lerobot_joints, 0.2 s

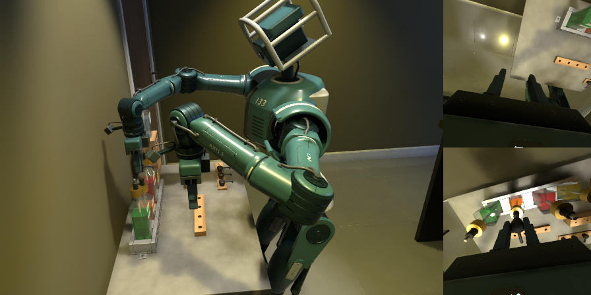R joints 99 5 -98 66 101 -87 61, 526 16 247, 1 0 -100, -1 -100 0, 26. L joints 102 80 -79 121 105 -108 44, 338 346 331, 0 0 -100, 0 -100 0, 46. Torso joints 445. Base. Camera 307 1064 821, -5 -89 -45, -100 8 -3
{"right_j1.pos": 98.9, "right_j2.pos": 4.7, "right_j3.pos": -97.8, "right_j4.pos": 65.6, "right_j5.pos": 100.7, "right_j6.pos": -86.9, "right_j7.pos": 60.8, "right_grip.pos": 24, "left_j1.pos": 102.3, "left_j2.pos": 79.7, "left_j3.pos": -78.9, "left_j4.pos": 121.5, "left_j5.pos": 104.7, "left_j6.pos": -108.3, "left_j7.pos": 44.3, "left_grip.pos": 42, "t1.pos": 444.8, "forward.pos": 0.0, "left.pos": 0.0, "turn_left.pos": 0.0}

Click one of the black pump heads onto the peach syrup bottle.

{"right_j1.pos": 98.4, "right_j2.pos": 4.6, "right_j3.pos": -98.0, "right_j4.pos": 65.5, "right_j5.pos": 100.3, "right_j6.pos": -86.5, "right_j7.pos": 61.1, "right_grip.pos": 14, "left_j1.pos": 102.3, "left_j2.pos": 79.7, "left_j3.pos": -78.9, "left_j4.pos": 121.5, "left_j5.pos": 104.7, "left_j6.pos": -108.3, "left_j7.pos": 44.3, "left_grip.pos": 42, "t1.pos": 444.8, "forward.pos": -0.1, "left.pos": 0.1, "turn_left.pos": 0.0}
